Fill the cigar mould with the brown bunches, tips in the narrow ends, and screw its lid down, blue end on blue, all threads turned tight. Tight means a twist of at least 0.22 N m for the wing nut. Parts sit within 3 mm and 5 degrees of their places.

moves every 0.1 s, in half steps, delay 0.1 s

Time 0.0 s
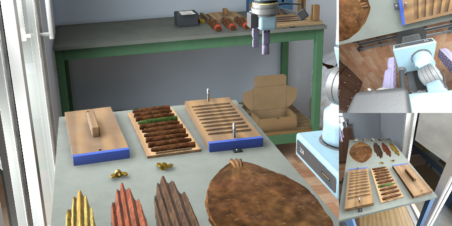C520 R555586602499600500485500599072e622526647

hold
R491508500
R479520501500500500460
R459540502500498500460
R439560502500498500460
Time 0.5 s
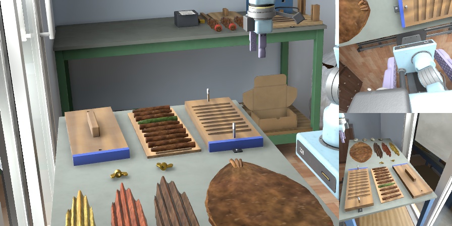C520 R550591602499600500484500599053e619526644

R426572502499498498469
R420576505
R420576505500498500500
R419576503
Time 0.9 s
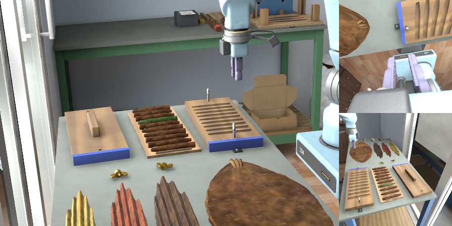C520 R534607603500600500483500599022e603529636

R419576503500498500500
R422576504
R419576503
R421576502499498503500
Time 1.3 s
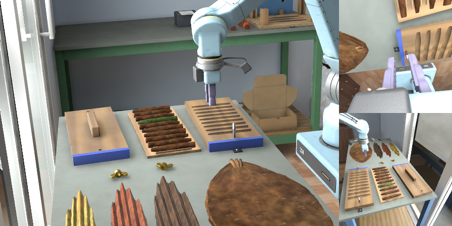C520 R516623604501600500482500598022e585537629

R421576502
R422574504500498500500
R435562502500498500500
R454544502
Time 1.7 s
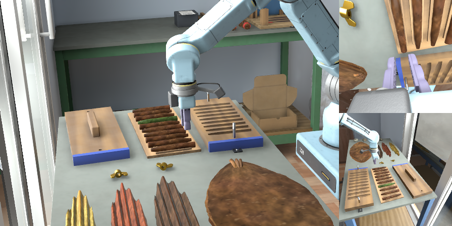C520 R500639605501600500480500598022e568548625

R473524499
hold
hold
hold
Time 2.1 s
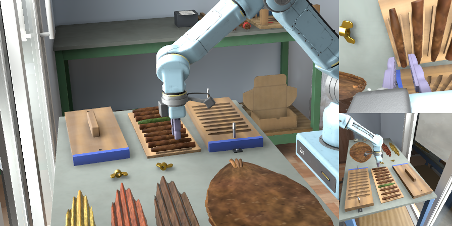C520 R497642605500600500480500598022e565551624

R500502500
R500516500
R500528500
R498536501
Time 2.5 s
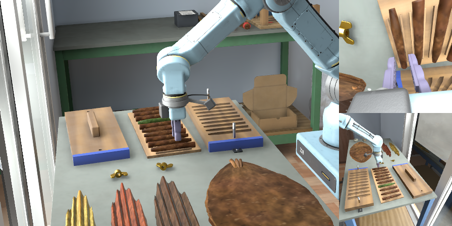C520 R497645605500600500480500598022e564552624

R499534503
R499522503
R501508502
R501502502
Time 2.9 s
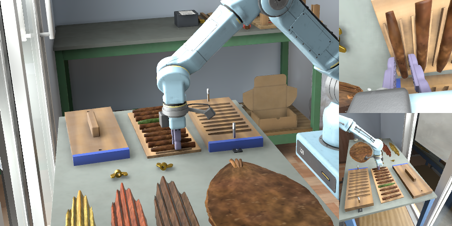C520 R497650605500600500480500598022e562554623

hold
hold
R500500500498500501491
hold
hold
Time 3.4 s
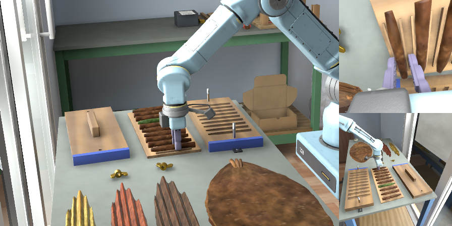C520 R497650605500600499480500598020e562553624

hold
R500500500502500499495
hold
hold
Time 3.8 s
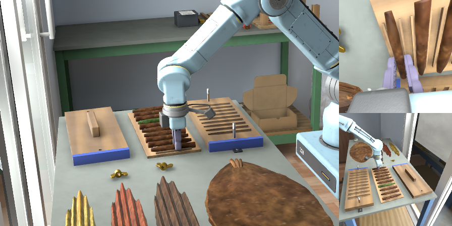C520 R497650605500600500480500598015e562554623

hold
R500484500
R504468503
R528456511
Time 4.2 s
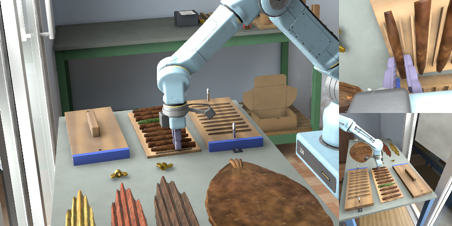C520 R497648605500600500480500598015e563552624

R552456522500502500500
R575468531
R588486536500504500500
R592494536500504500500
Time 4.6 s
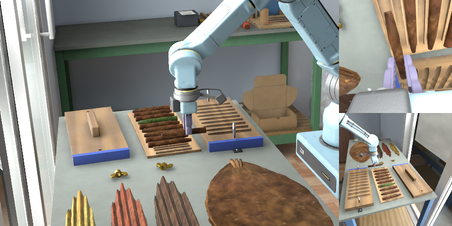C520 R509641610499600500481500598015e576542629

R595492537500504500500
R591494538502504499500
R585494535
R566496526500502500500
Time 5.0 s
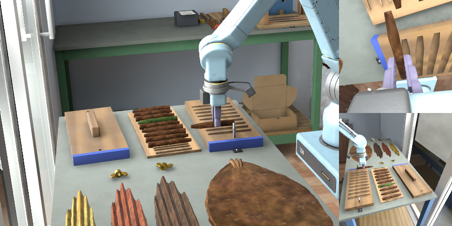C520 R529639618499600500485500599015e590533635

R542498518
R520500508
hold
hold
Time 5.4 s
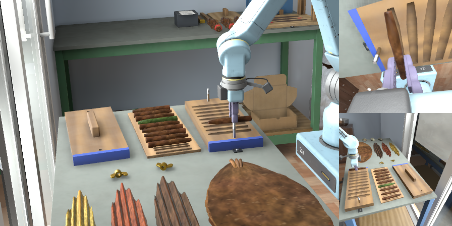C520 R537639622499600500485500599015e595532637

hold
R500514500
R501530502
R499538503
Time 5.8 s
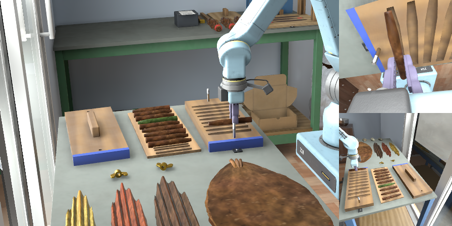C520 R537642622499600500485500599015e593532636

R498534501
R500524500
R500512500502500499510
R500502500502502499504
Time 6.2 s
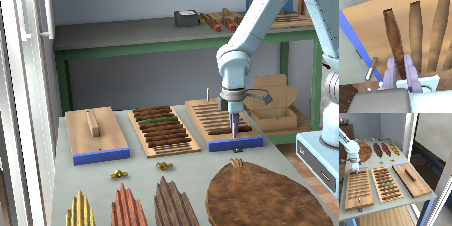C520 R537647622499600500485500599017e589534634

hold
hold
hold
hold
hold
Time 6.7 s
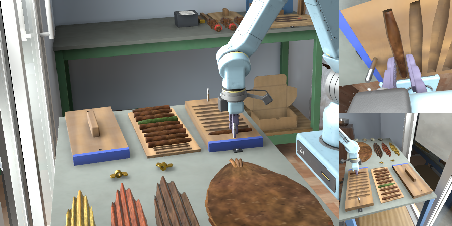C520 R537647622500600501486499599019e589534634

R500486500
R493472499500498500504
R466470494
R434478487497498499500
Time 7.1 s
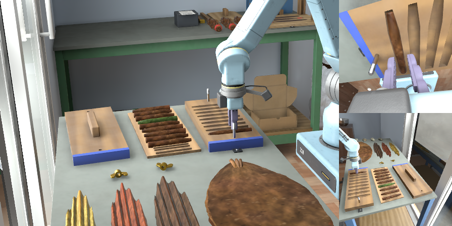C520 R534643621499600500485499599023e590534635

R414490483499496498500
R407498482500496500500
R406504479498496501500
R405504481498496501500
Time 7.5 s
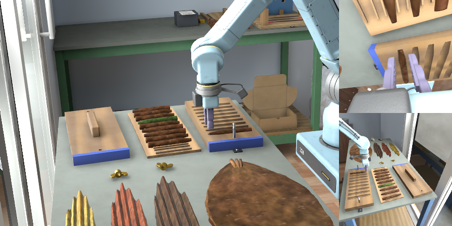C520 R515641617500600500482500598023e577540632

R407504482500496500500
R414502483500496500500
R434502487
R456502492499498503500
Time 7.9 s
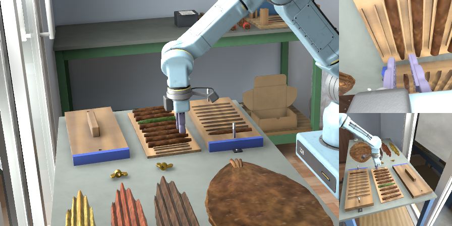C520 R497642614501600500480500598023e565549629

R480500494
hold
hold
hold
R502516499
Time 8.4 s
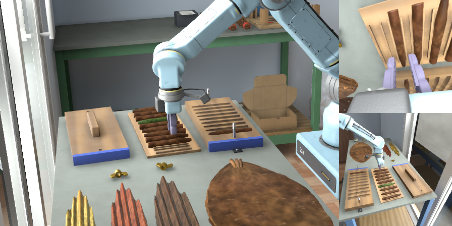C520 R494642614500600500479500598023e564550629

R503530501
R501538502502502499500
R501534502
R501524502
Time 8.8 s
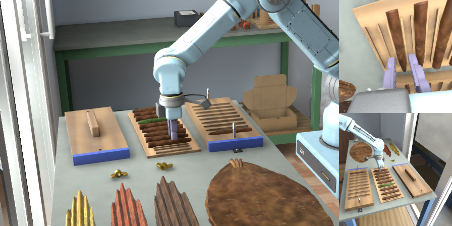C520 R495648614500600500480500598023e561553628

R500510504
hold
hold
R500500500500500500490
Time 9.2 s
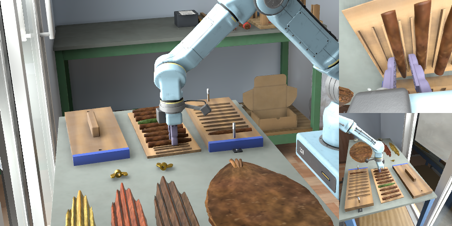C520 R495650614500600500480500598023e560553628

hold
hold
R500500500500500500494
hold
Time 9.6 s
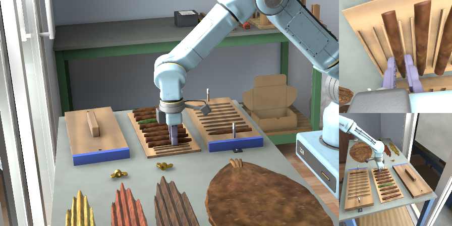C520 R495650614500600500480500598015e560553628

hold
R502500499500500500507
hold
hold
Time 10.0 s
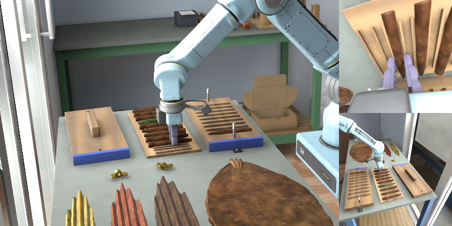C520 R495650614500600500480499598015e561553628

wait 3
R500484500500502500500
R503466501500508500500
R514450502500540500500
R527446505500576500500
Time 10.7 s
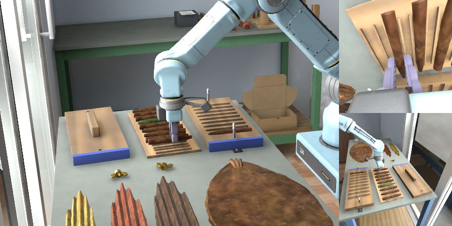C520 R495646614500600500486500599015e564550628

R535446508502594499500
R536452511502600499500e552470475
R535464512502602499500
R535474512500604500500
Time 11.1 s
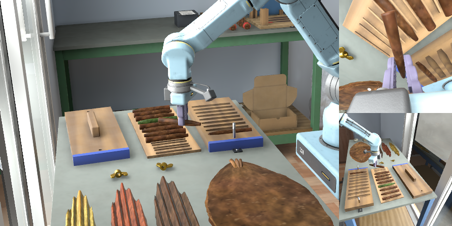C520 R503635616499600500554500584015e575544623

R532486516500602500500
R531494518502602499500
R530498521502604499500
R532500520500604500500
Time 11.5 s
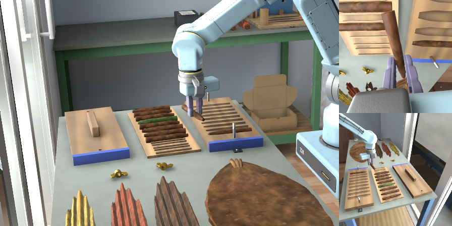C520 R510632620499600501598500521015e582541619

R533500522500602500500
R534500526502602499500
R537500527502602499500
R542504527500602500500
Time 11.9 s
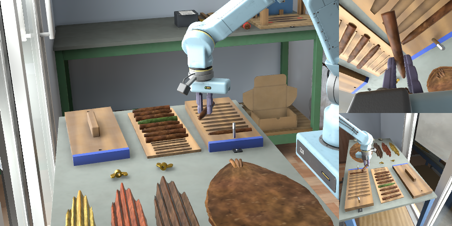C520 R517632625500600501585501447015e588539616

R547516529500600500500
R550530530500594500500
R542534522502572499500
R530528517502546499500
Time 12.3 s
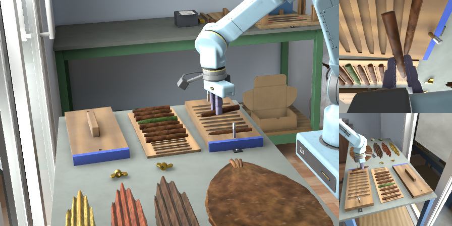C520 R527636631500600500529500404015e592540611

R515516508500522500500
hold
hold
hold
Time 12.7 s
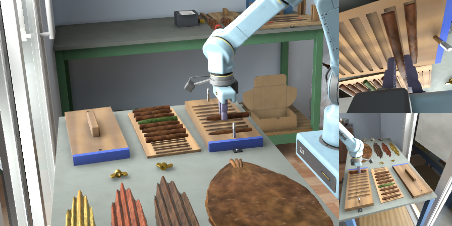C520 R530639632500600500514500401015e592540610

R502514499
R502530499
R500536500
R500534500
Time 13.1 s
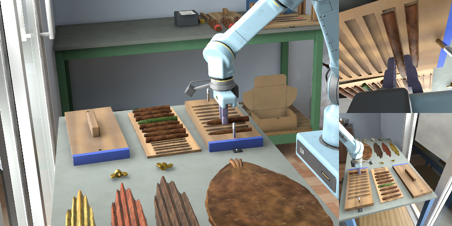C520 R530644632500600500514500401015e590542608

R502524499
R500510500501500502510
R500502500501500502503
hold
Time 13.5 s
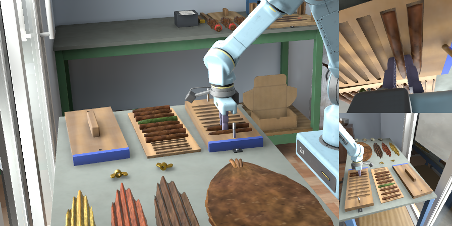C520 R530647633499600501514501401021e588543608

hold
hold
hold
hold
R499486498
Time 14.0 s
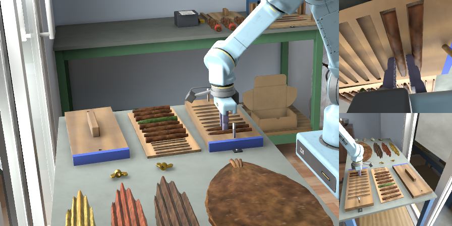C520 R531647632499600501514501401018e588543608

R493472499500498500505
R464470495
R432478492500498500500
R413490488
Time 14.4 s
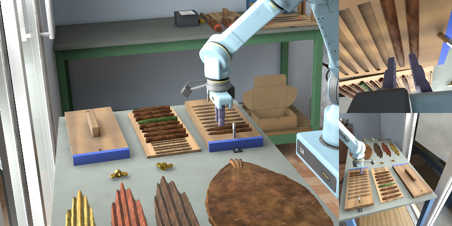C520 R523642631499600501516501401023e586544607

R406498489500496500500
R401504487
R402504489498496501500
R406504489498496501500
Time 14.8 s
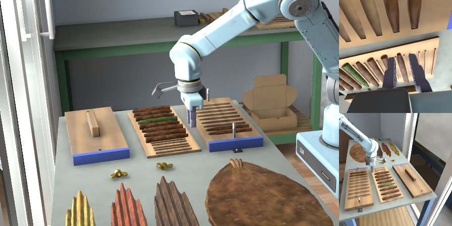C520 R502641629499600501518501402023e572554605

R411504489500496500500
R433504490
R457500494498498501500
R479500499
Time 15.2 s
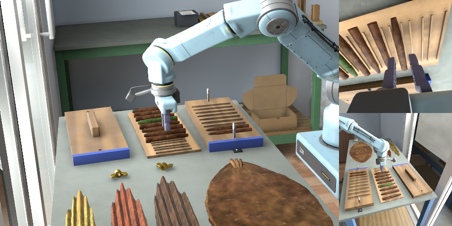C520 R487642627500600500520500402023e561563606

hold
R500500500
hold
R500502500
R500514500
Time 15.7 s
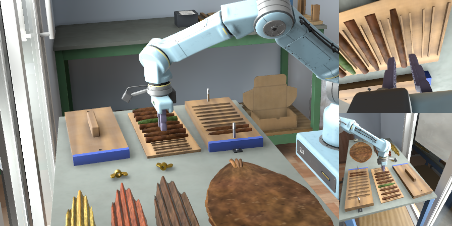C520 R486642627499600500521500402023e561563607

R502528499503500501500
R501536497
R501534497
R499522498
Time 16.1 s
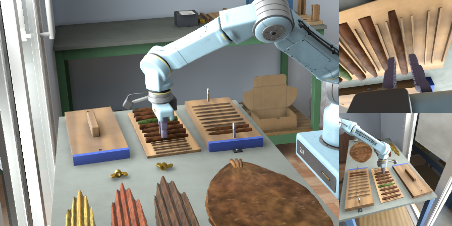C520 R487649626499600501521501402023e559566605

R501510497
hold
hold
R500500500500500500490
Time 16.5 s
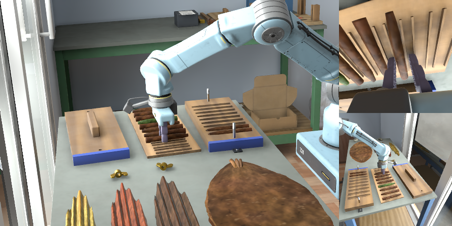C520 R487650626499600501521501402023e559567604

hold
hold
R500500500500500500494
hold
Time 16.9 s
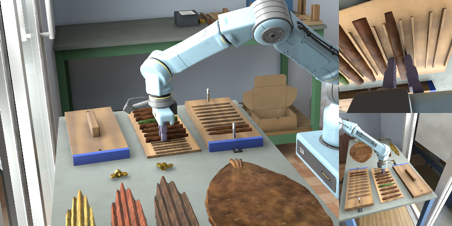C520 R487650626499600501521501402015e559567604

hold
R500500500500500500507
hold
hold
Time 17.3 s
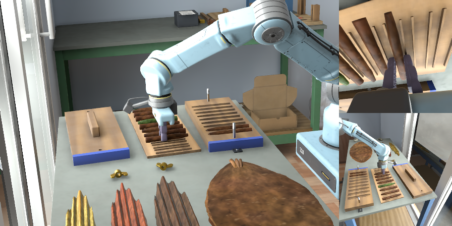C520 R487650626499600501521501402015e559567604

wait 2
R500484500
R504466500500492500500
R518452500500462500500
R531446501500428500500
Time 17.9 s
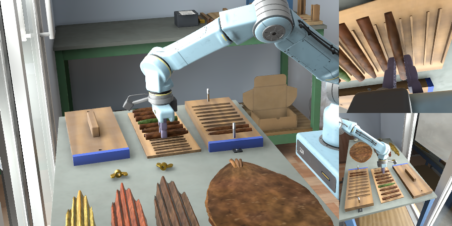C520 R488645626499600501527501404015e562562606

R544444504500410500500
R548450504500402500500
R550460503501400497500
R551472505501400497500
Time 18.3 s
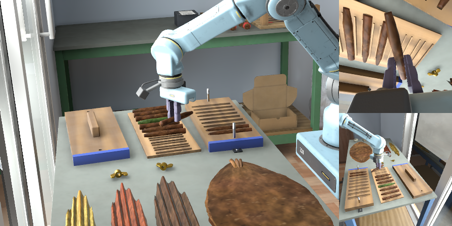C520 R497634627498600501581502442015e572548616

R551484505500400500500
R553492508500400500500
R554496507502400499500
R553498510502400499500
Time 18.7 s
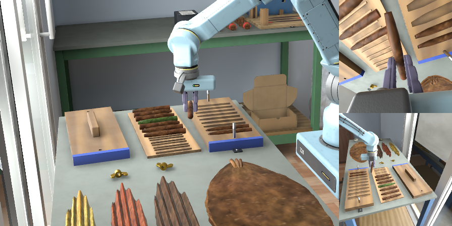C520 R508631628498600501599502513015e581539626

R554500512501400497500
R556500515501400497500
R556500515500400500500
R556502520500400500500
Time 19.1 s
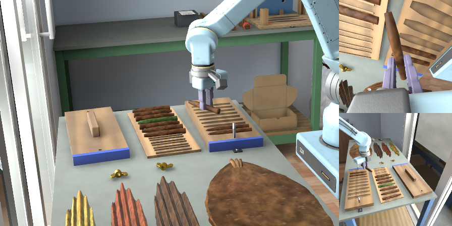C520 R520631631499600501563500578015e589534635

R557516522502402499500
R558530523502410499500
R546532518499432498500
R531528514499456498500
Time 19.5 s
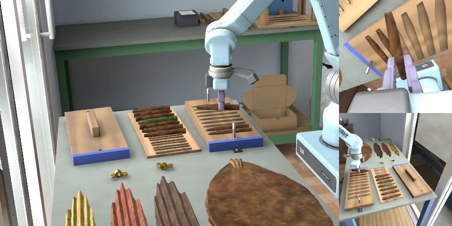C520 R533636635499600501499499600015e594531640

R516516506500480500500
R505504502
hold
hold
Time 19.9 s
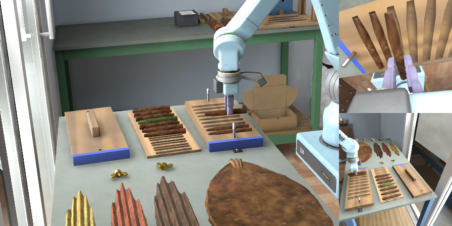C520 R535639636499600501485499599015e595531641

R498516501
R498532501
R498540501
R500536500
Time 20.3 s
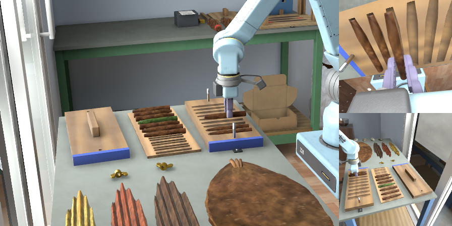C520 R535643637499600501485499599015e590533640

R500524500499500498500
R500510500499500498510
R498502501500500500503
hold
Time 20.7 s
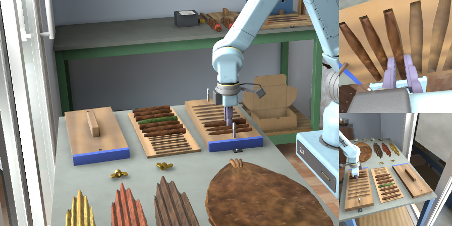C520 R535647637500600500485500599018e587534639

hold
hold
hold
hold
R500486500
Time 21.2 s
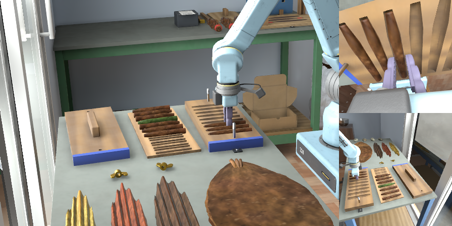C520 R535647637499600501485499599018e587534639

R493472499500500500505
R465470497
R434478492500498500500
R414490488500496500500
